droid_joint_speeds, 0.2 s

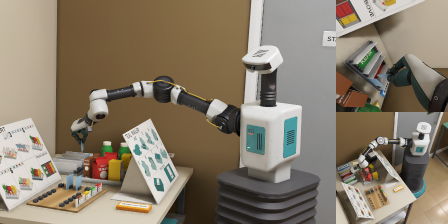R joints -27 115 54 -103 55 -149, 374 -777 1009, -42 -36 -83, 60 -80 4, 0, tips 14 39 125, 24 50 126, 6 54 125, -10 43 56, -22 42 51. Torso joints 286. Base. Camera 1572 1006 1470, -70 -70 -14, -72 70 5

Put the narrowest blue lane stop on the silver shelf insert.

[-0.44, 0.10, 0.07, -0.12, -0.09, 0.34, 1.00, 0.008, -0.001, -0.004, 0.000, 0.000, 0.000, 0.000, 0.000, 0.000, 0.000, 0.000, 0.000, 0.000, 0.000, 0.000, 0.000, 0.000, 0.000, 0.00]
